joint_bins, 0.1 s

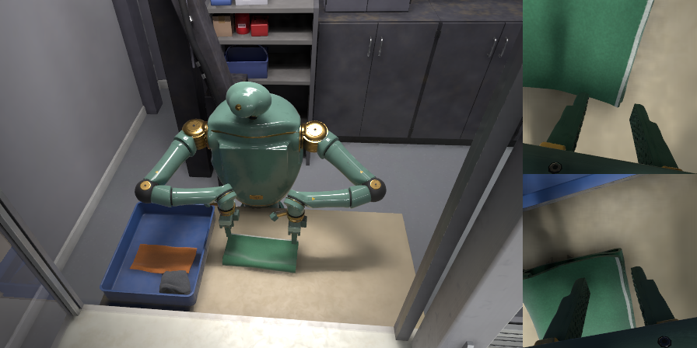R joints 87 32 -98 130 106 -103 45, 326 -94 73, -1 0 -100, -100 4 1, 44. L joints 79 49 -89 133 104 -107 26, 346 175 72, 1 -1 -100, -100 5 -1, 44. Torso joints 295. Base. Camera 1317 177 1334, -72 -9 -68, -9 100 -4

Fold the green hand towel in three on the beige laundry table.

122 124 122 130 110 126 137 117 119 126 124 131 107 130 133 116 128 128 128 128
